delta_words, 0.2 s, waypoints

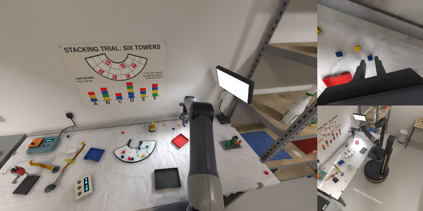R 213 722 690, 0 100 1, 73 0 68, 28. Base. Head -8 38. Camera 758, 0 62 79, 100 0 0

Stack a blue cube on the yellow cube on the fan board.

R right 1 down 15 B500500500
